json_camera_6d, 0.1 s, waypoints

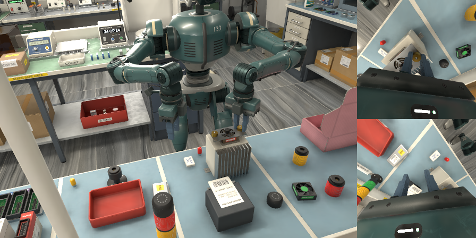R -16 42 892, 5 83 56, 32 -54 78, 40. L 226 28 971, 6 83 55, 78 31 -55, 20. Base. Camera 756, -5 -83 -55
{"right": {"position": [-0.016, 0.042, 0.892], "rotation": [-0.947, -0.138, 0.289, 0.317, -0.542, 0.778], "gripper": 0.040}, "left": {"position": [0.226, 0.028, 0.971], "rotation": [0.624, -0.464, 0.629, 0.779, 0.309, -0.545], "gripper": 0.020}, "base": [0.000, 0.000, 0.000]}

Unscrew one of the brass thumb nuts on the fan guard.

{"right": {"position": [-0.016, 0.042, 0.892], "rotation": [-0.947, -0.138, 0.289, 0.317, -0.542, 0.778], "gripper": 0.040}, "left": {"position": [0.226, 0.028, 0.971], "rotation": [0.340, -0.540, 0.770, 0.939, 0.144, -0.314], "gripper": 0.000}, "base": [-0.001, 0.000, 0.000]}
